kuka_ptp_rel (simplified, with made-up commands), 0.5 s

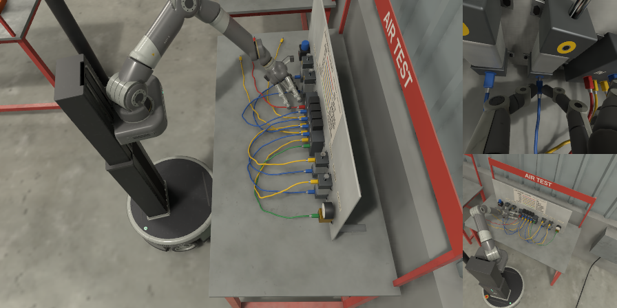R joints -42 61 -29 92 128 -18 10, 766 97 66, 58 -37 -73, -27 -93 26, 6, tips 0 -16 175, 30 126 155, 0 13 178, -30 125 157. Torso joints 866. Base. Camera 342 -923 1368, 3 50 -87, 97 -21 -8

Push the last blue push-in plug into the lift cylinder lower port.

PTP_REL {A1 0.31, A2 -0.04, A3 0.18, A4 -0.20, A5 0.00, A6 -0.11, A7 -0.21}
GRIP(0.0)
